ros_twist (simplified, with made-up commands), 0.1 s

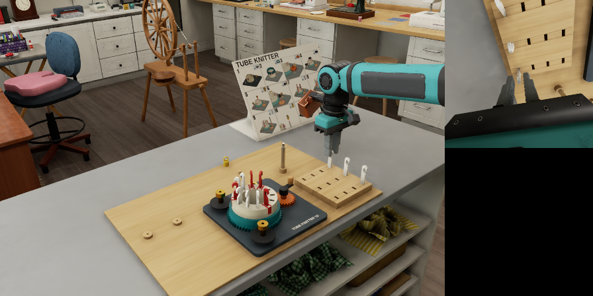R 570 -62 87, 0 1 -100, 6 100 0, 19. Camera -82 839 674, 71 -54 -46, -63 -78 -5

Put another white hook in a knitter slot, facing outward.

twist: {linear: {x: 0.000, y: 0.000, z: 0.000}, angular: {x: 0.00, y: 0.00, z: 0.00}}
gripper: {position: 0.000}
